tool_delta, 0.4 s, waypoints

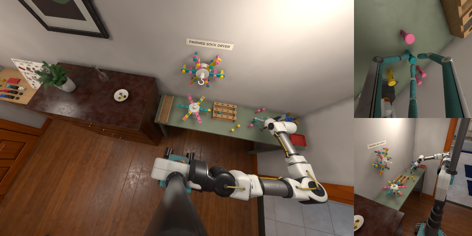R 696 991 358, -1 87 48, -2 -49 87, 28, tips 0 -19 200, 18 10 199, -18 10 200. Base. Camera 1853, -1 93 36, 100 1 0

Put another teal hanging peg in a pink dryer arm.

R500501505500500500478t500507500i495497500m507496499 B500500500
